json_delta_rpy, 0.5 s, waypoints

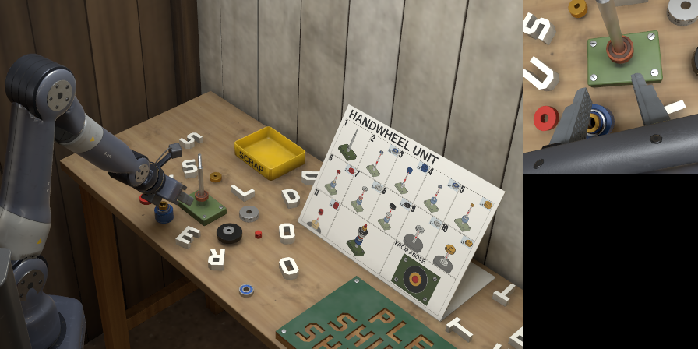R 410 -312 892, 48 -43 -77, -67 -75 0, 45. Base. Camera -1140 -375 2153, 79 -6 -61, -8 -100 0

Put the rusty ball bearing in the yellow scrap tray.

{"arm": {"position": {"x": 28.1, "y": -50.0, "z": -15.4}, "rotation": {"roll": 0.0, "pitch": 0.0, "yaw": -2.0}}, "base": {"forward": 0.1, "left": 0.1, "turn_left": 0.0}}
